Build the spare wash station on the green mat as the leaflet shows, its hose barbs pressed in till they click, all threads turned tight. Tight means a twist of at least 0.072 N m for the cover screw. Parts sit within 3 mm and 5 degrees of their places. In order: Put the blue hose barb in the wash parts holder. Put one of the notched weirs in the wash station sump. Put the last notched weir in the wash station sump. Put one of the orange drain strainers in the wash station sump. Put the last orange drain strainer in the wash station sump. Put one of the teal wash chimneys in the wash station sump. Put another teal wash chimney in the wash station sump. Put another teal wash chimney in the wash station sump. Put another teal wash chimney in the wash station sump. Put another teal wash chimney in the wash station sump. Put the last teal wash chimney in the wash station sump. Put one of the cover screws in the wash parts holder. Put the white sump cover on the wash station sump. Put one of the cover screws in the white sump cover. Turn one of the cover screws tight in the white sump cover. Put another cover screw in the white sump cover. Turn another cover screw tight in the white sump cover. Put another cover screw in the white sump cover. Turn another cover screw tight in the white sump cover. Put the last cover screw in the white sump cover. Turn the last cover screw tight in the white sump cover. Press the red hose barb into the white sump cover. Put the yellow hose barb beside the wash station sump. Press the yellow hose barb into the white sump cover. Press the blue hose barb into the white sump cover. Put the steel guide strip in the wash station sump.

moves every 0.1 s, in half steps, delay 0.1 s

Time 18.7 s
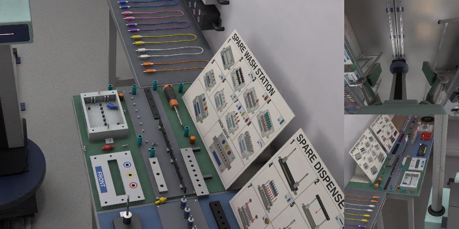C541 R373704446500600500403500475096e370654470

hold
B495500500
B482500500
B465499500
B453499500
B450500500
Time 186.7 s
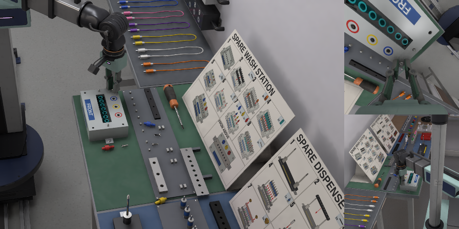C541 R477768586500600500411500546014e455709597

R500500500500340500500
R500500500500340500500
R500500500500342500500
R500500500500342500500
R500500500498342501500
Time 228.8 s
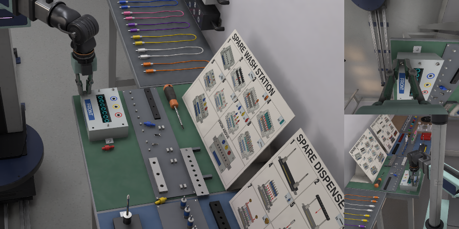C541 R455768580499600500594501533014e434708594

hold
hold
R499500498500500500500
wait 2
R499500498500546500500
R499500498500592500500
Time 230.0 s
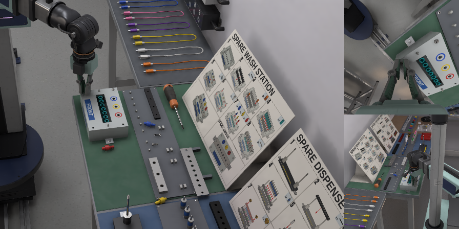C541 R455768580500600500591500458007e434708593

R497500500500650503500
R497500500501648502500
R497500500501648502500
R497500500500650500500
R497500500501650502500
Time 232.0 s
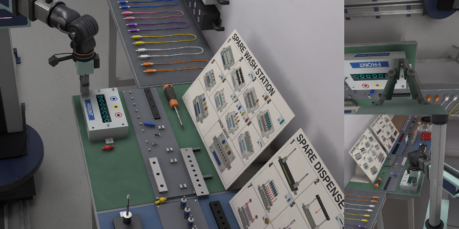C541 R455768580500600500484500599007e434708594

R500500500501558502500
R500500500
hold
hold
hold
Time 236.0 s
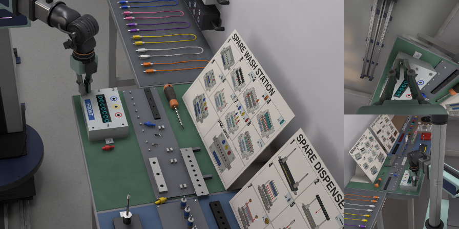C541 R455768580500600500574500567007e434708594

R500500500500640500500
R499500498500654500500
R499500498500656500500
R499500498500658500500
R499500498500658500500
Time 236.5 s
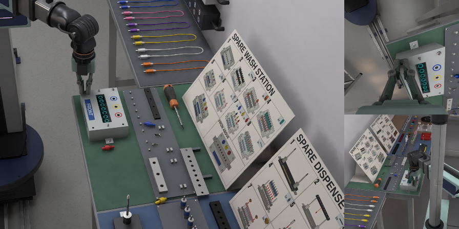C541 R455768580500600500599500489007e434708594

R497500500500660500500
R497500500501660502500
R497500500501660502500
R497500500501658502500
R497500500500658503500
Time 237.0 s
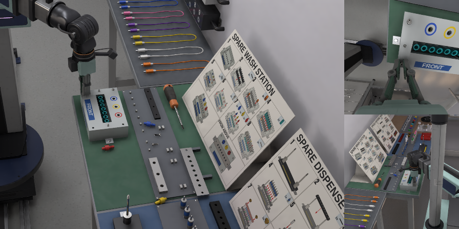C541 R455768580500600500534500406007e434708594

R497500500500658503500
R496500501501660502500
R496500501501660502500
R496500501500660500500
R497500503501658502500
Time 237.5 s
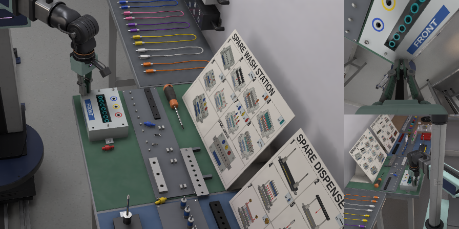C541 R455768580500600500432500427007e434708593

R497500503500658500500
R497500503501658502500
R498500501501656502500
R498500501501632502500
R498500501500606500500
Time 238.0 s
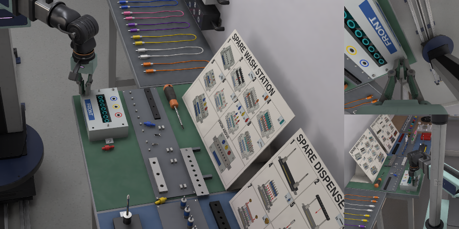C541 R455768580500600500404500528007e434708593

R498500501500586500500
R498500501500578500500
R498500501500574500500
R498500501500572500500
R498500501500572500500
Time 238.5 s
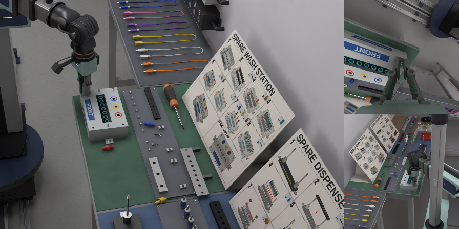C541 R455768580500600500440500580007e434708593

R498500501500568500500
R498500501500550500500
hold
R500500500501512502500
hold
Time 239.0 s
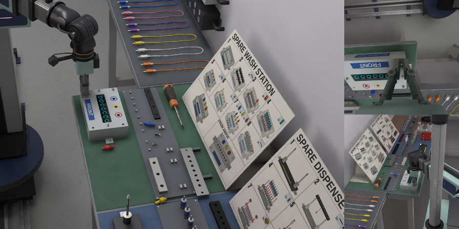C541 R455768580500600500477500597007e434708594

hold
hold
R500500500500522500500
R500500500500544500500
R500500500500562500500
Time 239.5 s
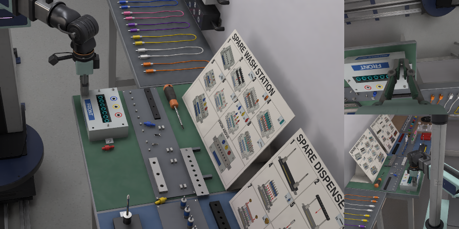C541 R455768580500600500483500599007e434708593

R500500500500570500500
R500500500500572500500
R500500500500568500500
R500500500500550500500
hold
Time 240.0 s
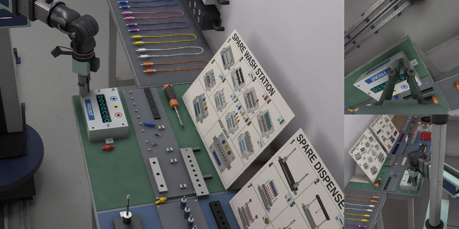C541 R455768580500600501529500596008e434708593

hold
hold
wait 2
R500500500500502500510
R500500500500500500507
hold
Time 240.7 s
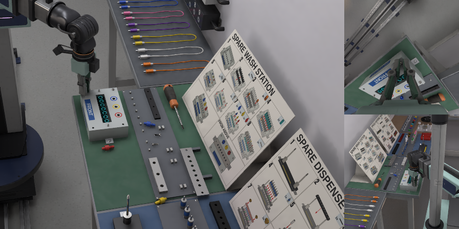C541 R455768580500600500537500593007e434708593

R500500500500500500500
hold
hold
R500496500
R500486500
R502468499
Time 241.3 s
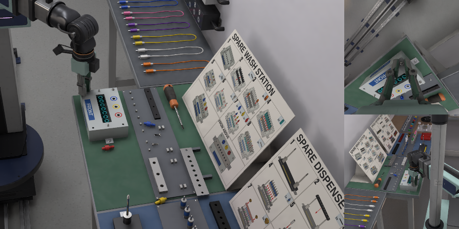C541 R455767580500600500537500593014e434708593

R503450497
R515448493500498500500
R530460483500496500500
R557482469500492500505
R586504454500488500500
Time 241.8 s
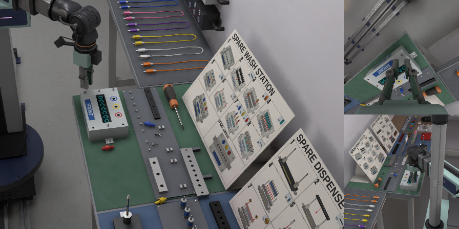C541 R458759579500600500536500593014e436702593

R612518441500484500500
R627526431500482500500
R636528427500482500500
R639530424500482500500
R642530425500480500500
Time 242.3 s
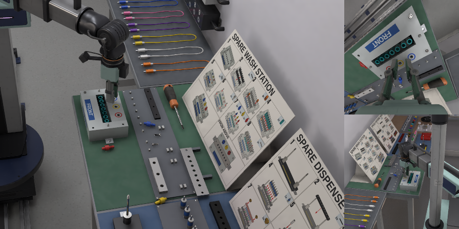C541 R481763567500600501526500597019e457704581

R642530425499480498500
R639528424499480498500
R635528428499482498500
R618526436500484500500
R594520451500488500500
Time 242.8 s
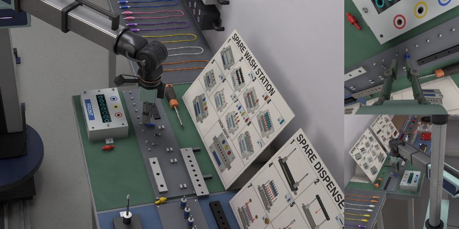C541 R509769552500600500512500599019e485709566

R562512468500492500500
R533506484
hold
hold
hold
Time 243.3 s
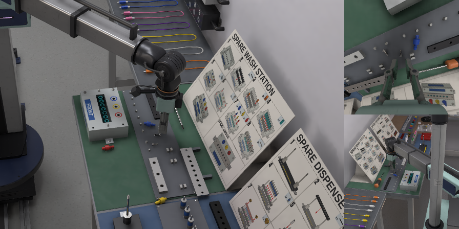C541 R519771546499600500508500600019e498712559

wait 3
R499520498
R500538497499500498500
R500546497
R500540497
hold
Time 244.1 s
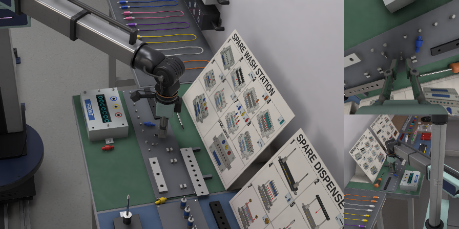C541 R519776546500600500508500600019e498716559

hold
R500504500
R500502500500500500480
hold
hold
hold
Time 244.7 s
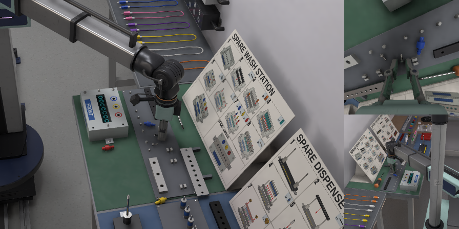C541 R519778546500600500508500600019e498718559

hold
hold
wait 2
R500490500
R500476500
R497454500500500497500
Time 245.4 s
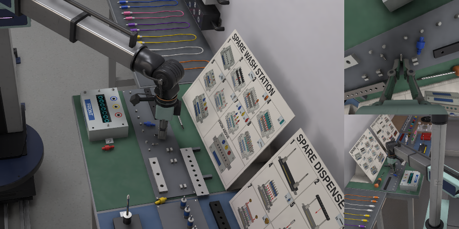C541 R519778546500600500508500600008e498718559

R492440499501500494500
R478442498500498484500
R461454496500498472500
R435466493500498452500
R414472492500496436500
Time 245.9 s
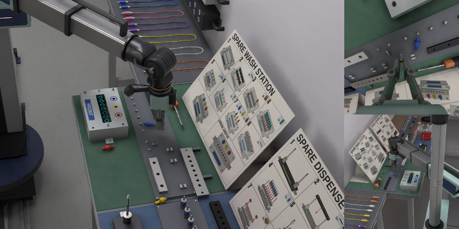C541 R515767545510600500507499600008e491710559

R397474490500496423500
R389472489499496416500
R385470487497496413500
R382468487497498413500
R381468485495498414500
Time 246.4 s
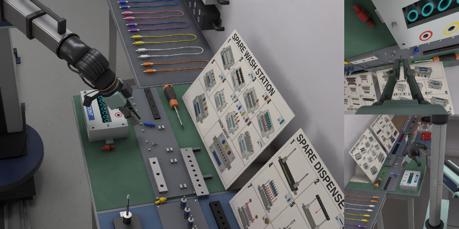C541 R495762543560580502502496600008e447712559

R382466487495498414500
R388468485495500417500
R396472486494500423500
R410492487496500434500
R427516489496500447500
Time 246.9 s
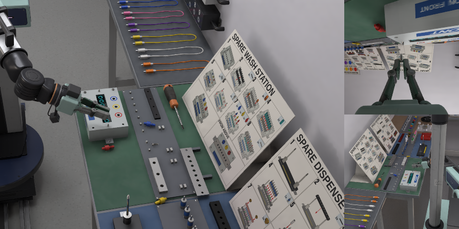C541 R472756541593536501499498600008e408728560

R452540495497500464500
R475550497
R490540498
R497524500500500497500
hold
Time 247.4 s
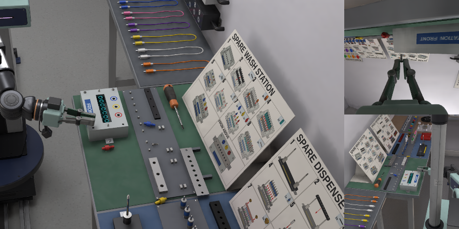C541 R464763540599516501499500600008e396744559

hold
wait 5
R500502500
R500506500
R500512500
R502514499
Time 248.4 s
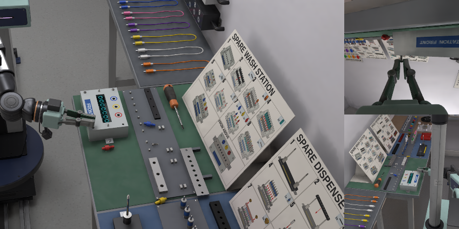C541 R464765540599516501499500600008e396745559

R502514499
R502514499
R500512500
hold
hold
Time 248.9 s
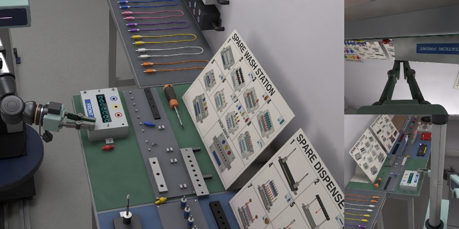C541 R464767540599515501499500600008e396748559

hold
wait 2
R500500500500500500510
R500500500500500500506
hold
hold
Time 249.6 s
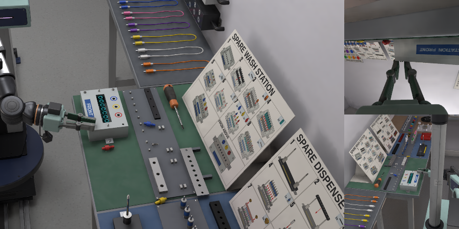C541 R464768540599516501499500600018e396748559

hold
hold
R500494500
R500484500
R500468500
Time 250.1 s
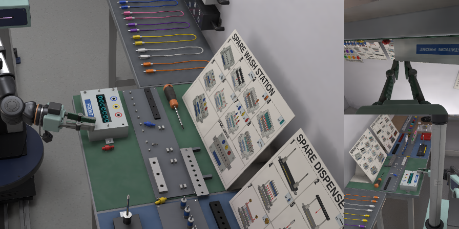C541 R464767540599516501499500600014e396748559

R500450500498500501500
R501444502490498503500
R501452502478496508500
R503468500458492515500
R503486500438486522500
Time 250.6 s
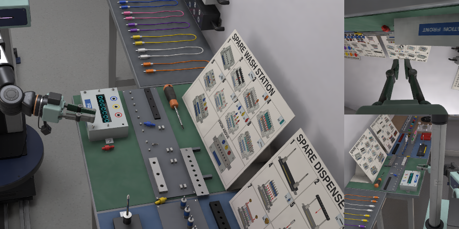C541 R464758540598518501498507600014e396740559

R503498500419478529500
R503504500405470535500
R503506500399462537500
R502506499398456539500
R502506499399450537500
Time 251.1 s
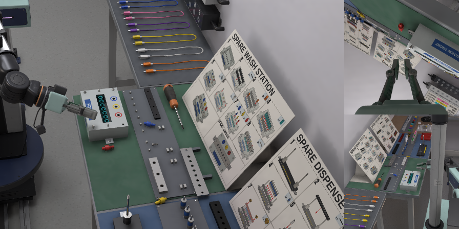C541 R465758540592539501474558577014e399730560

R503506497400444539500
R503506500403438539500
R503506500408434538500
R503506500413428539500
R503506500416424539500
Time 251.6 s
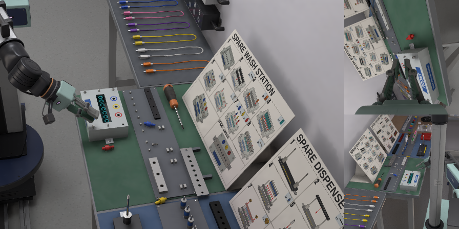C541 R465759540578563501437578508014e406720560

R502506499422418540500
R502506499424414540500
R502506499429410539500
R502506499434408540500
R503504500442404539500
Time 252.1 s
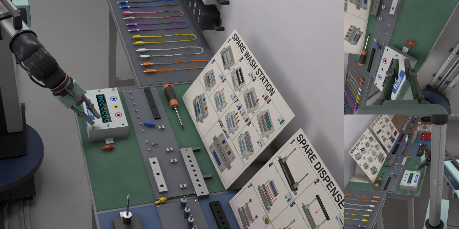C541 R466760540557582501439543434014e416712559

R502504499447400540500
R503504500453396540500
R502504499457394539500
R503504500464392539500
R500506500470390539500
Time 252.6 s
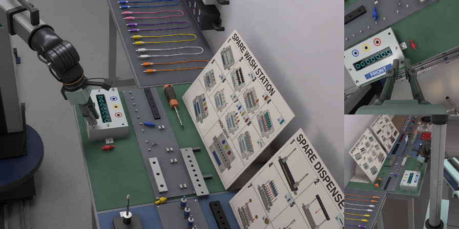C541 R466761540532595500495502400014e429706558

R502504499477390539500
R502504499483392537500
R502502499488404533500
R500502500493424526500
R501500502497450518500
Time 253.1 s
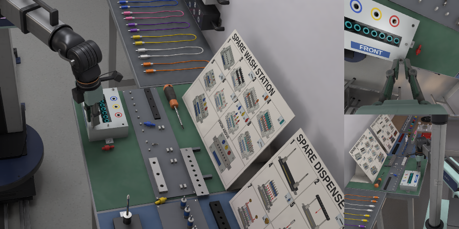C541 R466762540506600500564496423014e443704556

R501500502500474510500
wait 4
R500500500500500500500
hold
hold
R499516498
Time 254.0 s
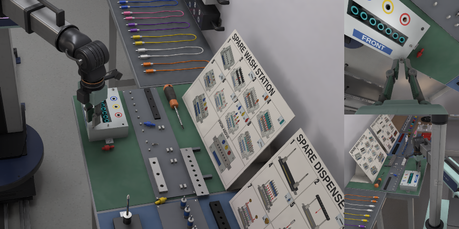C541 R466762540500600500576500435014e448704556

R497528500
R497534500
R500526500
R500516500
hold
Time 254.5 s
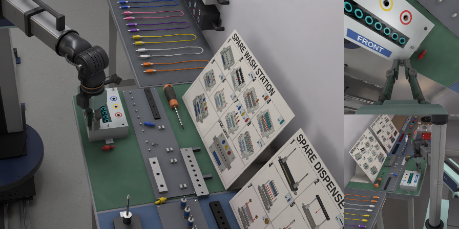C541 R466767540500600500576500435014e447708556

hold
R500500500500498500486
hold
hold
hold
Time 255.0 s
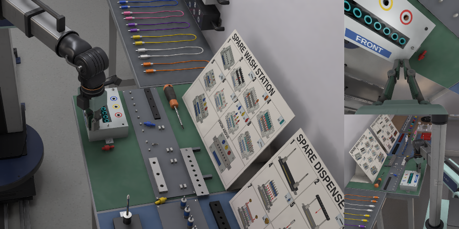C541 R466767540500600500576500435008e448709556

hold
hold
R500500500500546500500
R500500500500592500500
R500500500500628500500
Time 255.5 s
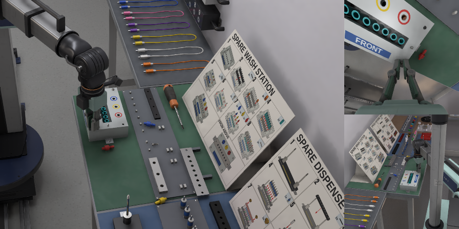C541 R466767540500600500569500427008e448709556

R500500500500640500500
R500500500500644500500
R500500500500646500500
R500500500500646500500
R500500500500646500500
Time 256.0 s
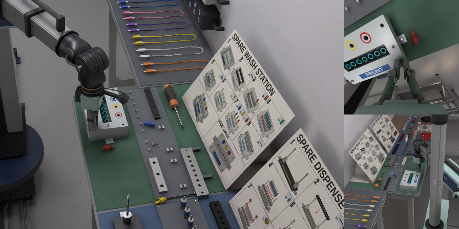C541 R466767540500600500479500402008e447709556

R500500500500646500500
R500500500500646500500
R500500500500646500500
R499500498500646500500
R499500498500648500500
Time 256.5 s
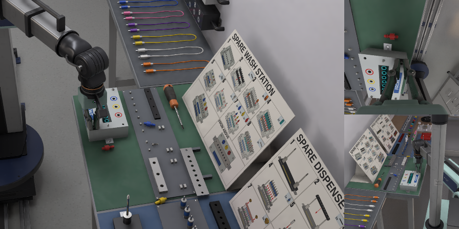C541 R466768540500600500406500466008e448709557

R499500498500648500500
R499500498500646500500
R499500498500646500500
R499500498500646500500
R499500498500646500500
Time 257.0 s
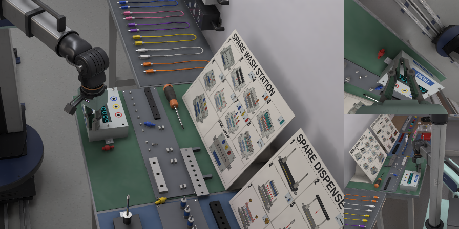C541 R466768540500600500422500563008e448709557

R499500498500646500500
R499500498500646500500
R499500498500648500500
R499500498500640500510
R499500498500602500506
